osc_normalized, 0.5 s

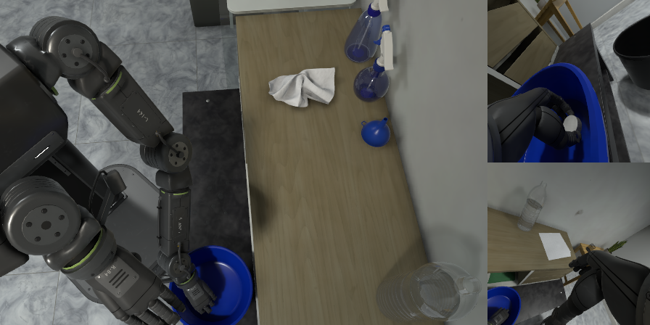R 473 33 625, 0 0 -100, 100 0 0, 81, tips 13 -10 103, 18 89 104, 3 90 105, -11 90 102, -24 88 86. L 450 38 20, 0 0 -100, -98 22 0, 25, tips 12 -21 104, 17 -58 105, 3 -59 105, -10 -53 102, -23 -55 92. Camera 613 83 1174, -28 29 -91, 75 66 -2

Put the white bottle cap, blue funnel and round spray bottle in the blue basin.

[0.000, 0.000, 0.000, 0.000, 0.000, 0.000, -1.00, 0.000, 0.000, 0.000, 0.000, 0.000, 0.000, 0.000, 0.000, 0.000, 0.000, 0.000, 0.000, 0.000, 0.000, 0.000, 0.003, -0.006, -0.008, 0.000, 0.000, 0.000, 0.75, 0.000, 0.000, 0.000, 0.000, 0.000, 0.000, 0.000, 0.000, 0.000, 0.000, 0.000, 0.000, 0.000, 0.000, 0.000]
